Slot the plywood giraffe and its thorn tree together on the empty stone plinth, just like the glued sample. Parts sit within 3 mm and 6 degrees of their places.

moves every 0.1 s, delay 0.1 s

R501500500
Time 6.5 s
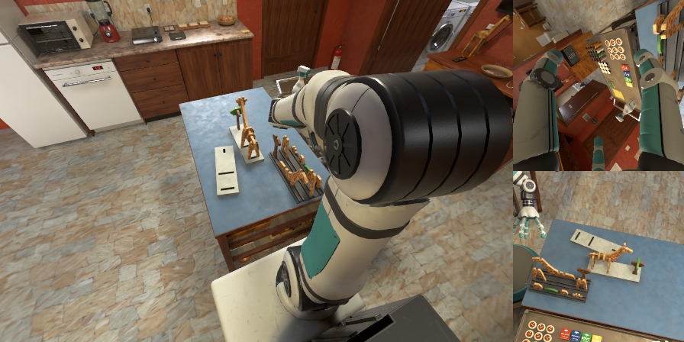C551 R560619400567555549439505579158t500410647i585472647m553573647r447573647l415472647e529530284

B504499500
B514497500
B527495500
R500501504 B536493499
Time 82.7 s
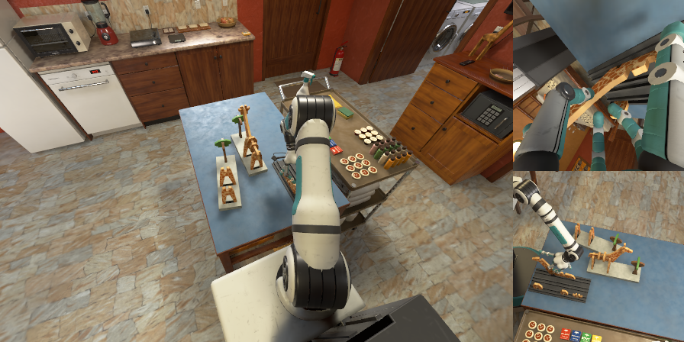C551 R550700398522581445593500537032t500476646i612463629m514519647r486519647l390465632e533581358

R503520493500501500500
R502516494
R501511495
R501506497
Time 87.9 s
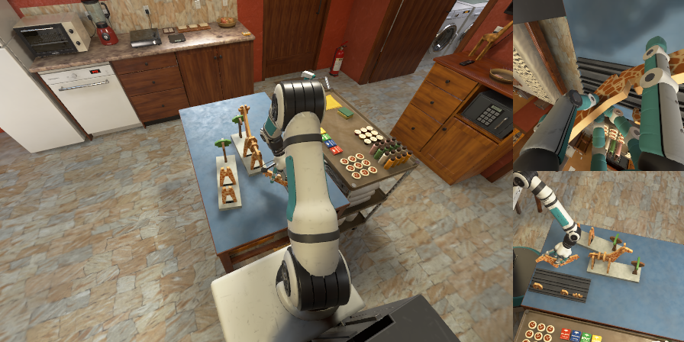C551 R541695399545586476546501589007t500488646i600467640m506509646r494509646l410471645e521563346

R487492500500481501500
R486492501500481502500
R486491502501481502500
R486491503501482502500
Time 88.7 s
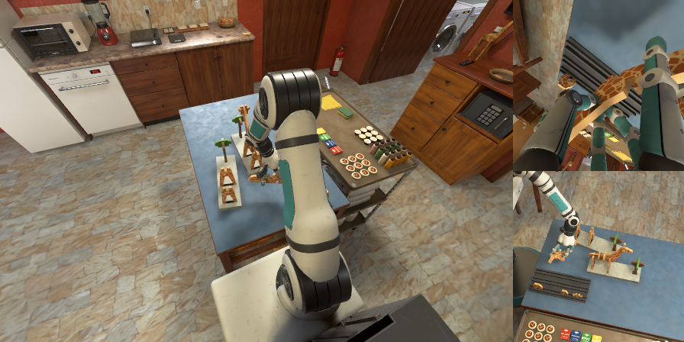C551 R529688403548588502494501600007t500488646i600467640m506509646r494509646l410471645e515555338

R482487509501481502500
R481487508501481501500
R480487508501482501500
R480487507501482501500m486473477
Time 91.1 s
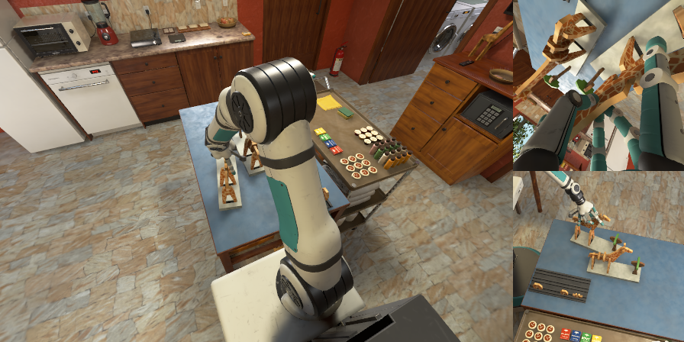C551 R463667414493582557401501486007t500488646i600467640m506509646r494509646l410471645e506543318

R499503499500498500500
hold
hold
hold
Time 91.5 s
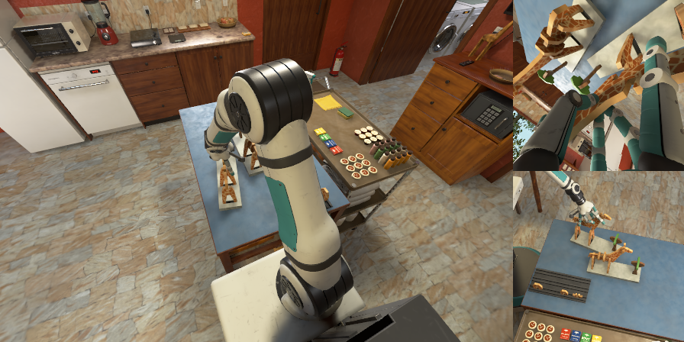C551 R462668414492582557401502484007t500488646i600467640m506509646r494509646l410471645e505544318

hold
hold
R503499500
hold
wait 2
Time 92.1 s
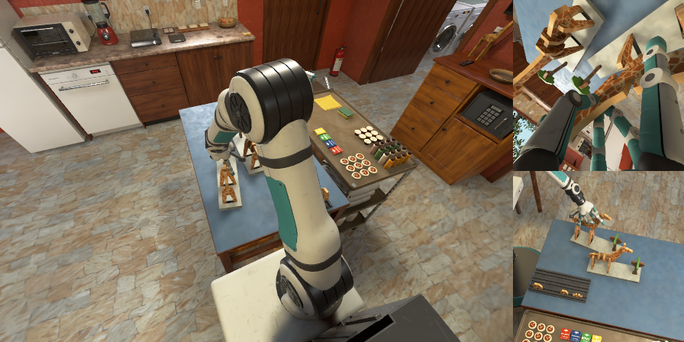C551 R462668414492582557401502484007t500488646i600467640m506509646r494509646l410471645e505544319

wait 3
R502500499
R502503499
R501504499500501500500
R501504499
R501504499
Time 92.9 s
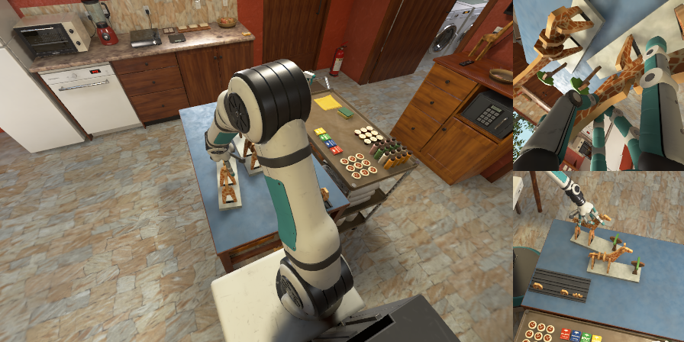C551 R462670414493582557401502485007t500488646i600467640m506509646r494509646l410471645e505544319

R502504499
R502504500
R502504500
R501505499
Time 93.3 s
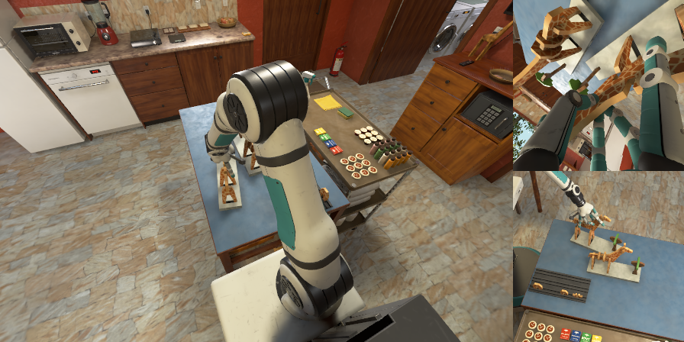C551 R462672414493582557401502485007t500488646i600467640m506509646r494509646l410471645e504545321

R501505499r511473479
R501504499
R502503499
R502504499
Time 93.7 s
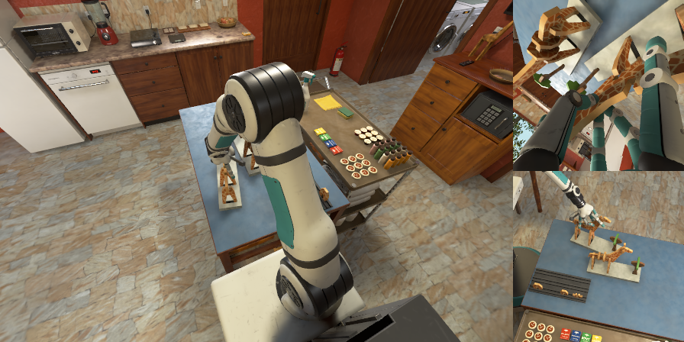C551 R462675414493582557401502485007t500488646i600467640m506509646r494509646l410471645e503546322

R502505499
R501505500
R501504500
R502504499
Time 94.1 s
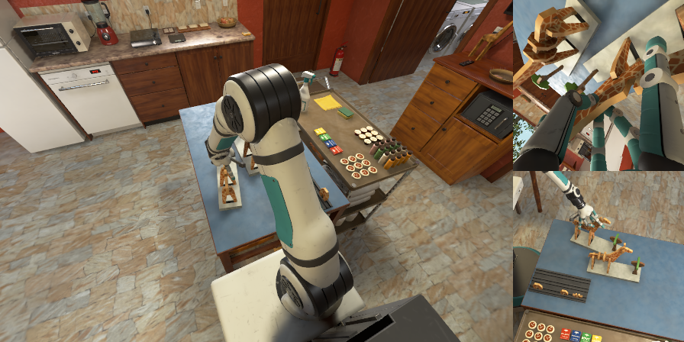C551 R462677414493582557401502485007t500488646i600467640m506509646r494509646l410471645e502547323

R502504499
R502504499
R501504500
R501504499
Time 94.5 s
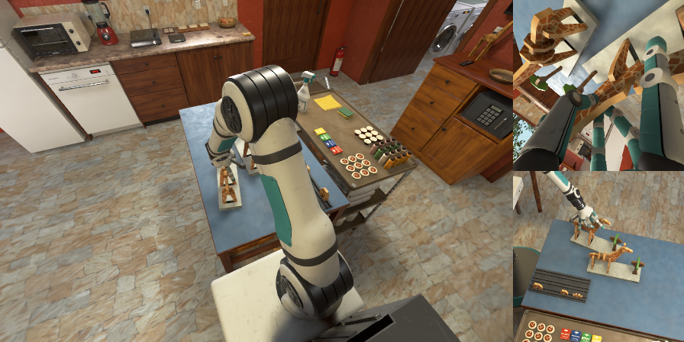C551 R462679414493582557401502484007t500488646i600467640m506509646r494509646l410471645e501549324

R502504499
R502504499
R502504500
R501504500
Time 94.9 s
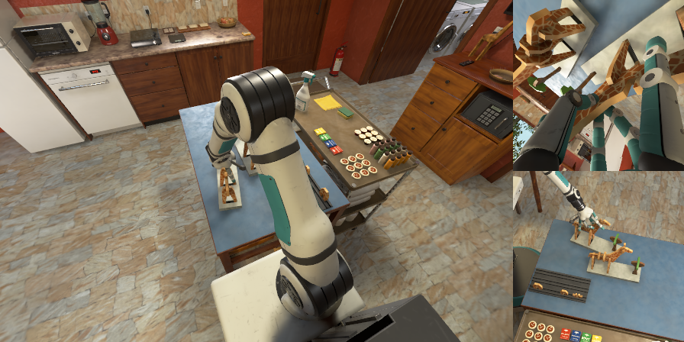C551 R462682414493582557401502485007t500488646i600467640m506509646r494509646l410471645e501550326

R501504499m488473478
R502503499
R502501499
hold
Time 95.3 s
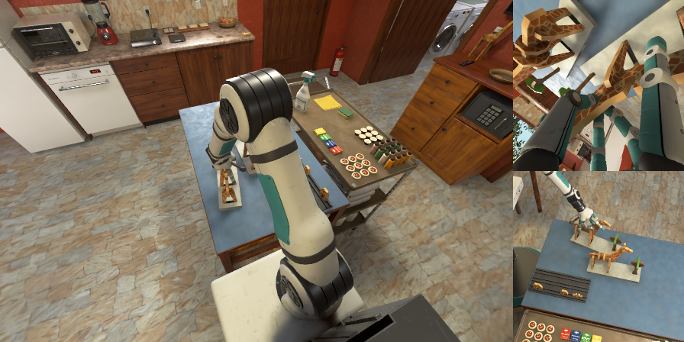C551 R462683414493582557401502485007t500488646i600467640m506509646r494509646l410471645e500550327

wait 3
Rt500517489m493485490r506486491
Rt500499500m500499500r500499500
Rm500501500r500501500
Rm501501500r500501500
Rt500501499r500501499
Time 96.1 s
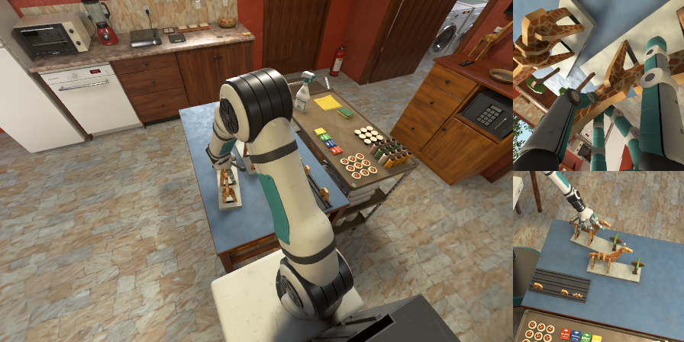C551 R462683414493582557401502485011t500485647i600467640m507511647r493511647l410471645e500550327

Rt500500499m501500499r499500499
Rt500496499i501500499m503503499r497503499l498499499
Rt500493500i506498495m505506500r495506500l488496493
Ri507498495m505506500r495506500l483494489
Rt500498501i509497493m503503501r497503501l483494488
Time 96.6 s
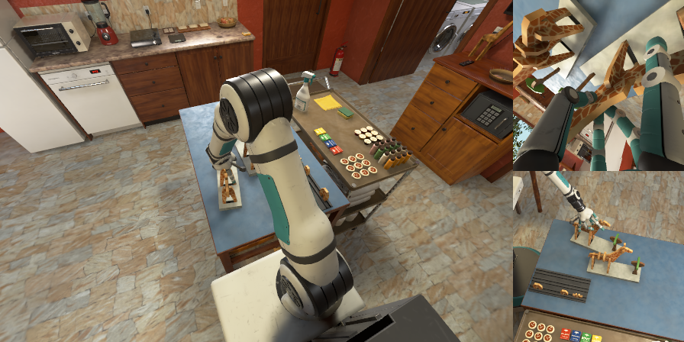C551 R462683414493582557401502485018t500482646i601467639m509513646r491513646l408470644e500550326

Ri508497493m501501500l488496491
Rl492497494
hold
Ri503499497l498499498
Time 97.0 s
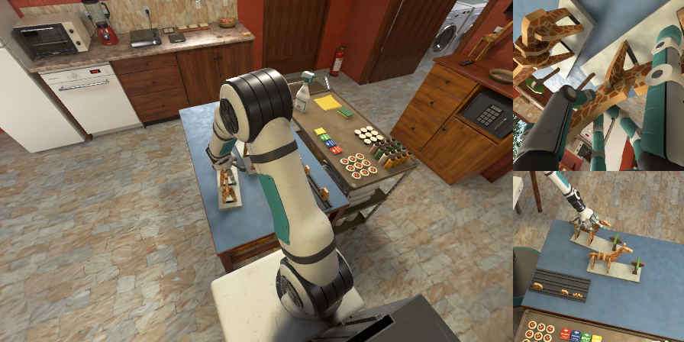C551 R462683414493582557401502485025t500480647i610464632m512516646r488516647l389464631e500550326

Rl499500499
R502498499
R502494499i503499497l497499497
R503488498
